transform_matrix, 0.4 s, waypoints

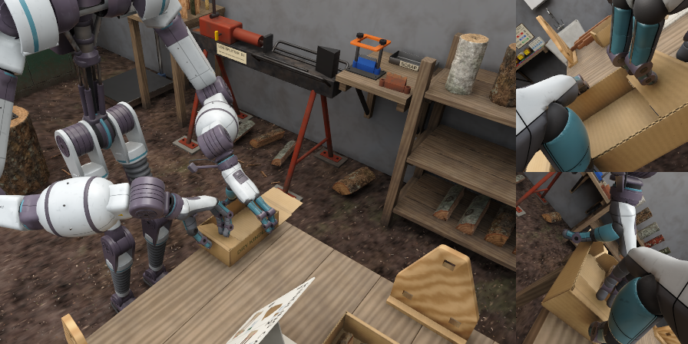R 577 -80 870, 39 12 -91, 5 99 15, 36, tips 22 30 153, 30 87 155, 6 85 155. L 565 63 822, 12 0 -99, -99 4 -12, 119, tips 21 40 133, 28 -158 132, 6 -149 141. Base. Camera 1210 -672 1772, -50 61 -62, 77 64 1
right matrix: -0.920 0.045 0.389 0.577 0.099 0.988 0.120 -0.080 -0.379 0.149 -0.913 0.870; gripper: 0.036; thumb: 0.022 0.030 0.153; index: 0.030 0.087 0.155; middle: 0.006 0.085 0.155
left matrix: -0.035 -0.992 0.120 0.565 -0.999 0.035 -0.003 0.063 -0.001 -0.121 -0.993 0.822; gripper: 0.119; thumb: 0.021 0.040 0.133; index: 0.028 -0.158 0.132; middle: 0.006 -0.149 0.141
base: 0.000 0.000 0.000

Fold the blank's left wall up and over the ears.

right matrix: -0.955 0.044 0.293 0.573 0.002 0.990 -0.144 -0.083 -0.297 -0.137 -0.945 0.847
left matrix: -0.039 -0.992 0.121 0.566 -0.999 0.039 -0.005 0.063 0.001 -0.122 -0.993 0.820; thumb: 0.022 0.040 0.134; index: 0.030 -0.158 0.132; middle: 0.006 -0.145 0.146
